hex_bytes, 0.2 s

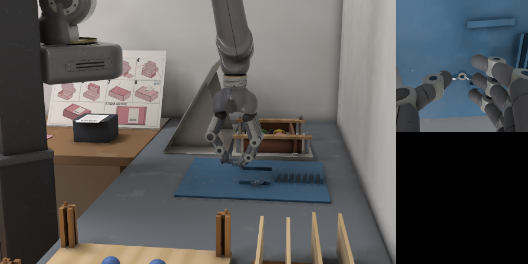R 91 387 1381, 1 100 0, 96 -1 -26, 30, tips 0 -27 176, 30 22 178, 0 26 179, -30 22 178. Base. Camera 453, 0 23 97, 100 1 0

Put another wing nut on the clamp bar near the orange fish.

A3599E7707F9809511E6E800800800800800800800800800800800800800800800
